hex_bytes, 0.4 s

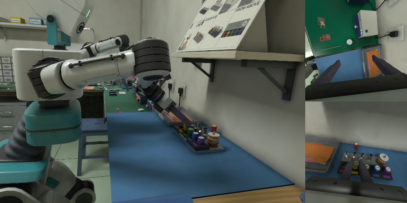R 156 261 811, 74 64 18, 23 0 -97, 24. L -75 157 1154, 36 93 9, 90 -37 21, 128. Base. Camera 326, 1 21 98, 100 -4 0

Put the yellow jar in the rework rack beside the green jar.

7B380E83F800800800DB7800800800800800800000800800800
